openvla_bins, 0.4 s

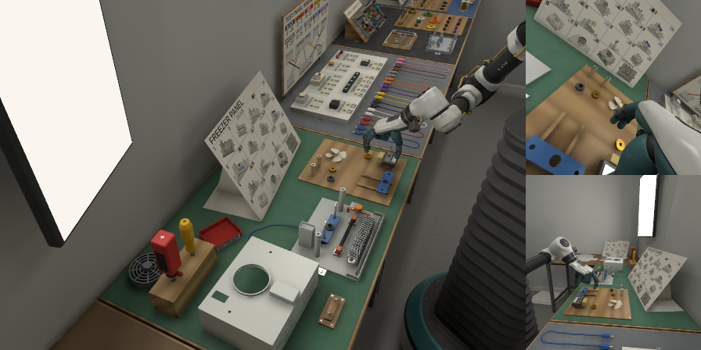R 376 -75 1374, 3 76 64, -89 -27 36, 78, tips 15 0 124, 24 93 125, 6 93 125, -10 40 66, -22 40 60. Base. Camera 927, -3 -76 -64

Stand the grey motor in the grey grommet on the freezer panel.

151 114 150 128 127 129 207 128 128 128 128 128 128 128 128 128 128 128 128 128 128 128 128 128 128
